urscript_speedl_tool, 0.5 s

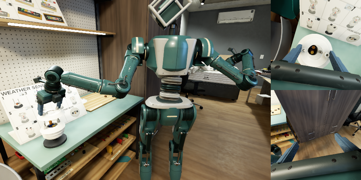R 700 162 1170, -52 53 67, 68 -22 70, 110. L -428 311 631, -38 90 20, 46 -1 89, 83. Base. Camera 504, 0 31 95, 100 -1 0

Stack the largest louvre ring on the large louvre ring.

speedl(in_tool([0.000, 0.000, 0.000, 0.00, 0.00, 0.00]), a=5) # right
rq_move(0) # right
speedl(in_tool([-0.006, -0.008, 0.012, -0.01, 0.00, 0.03]), a=5) # left
rq_move(87) # left
set_base([0.000, 0.000, 0.000])
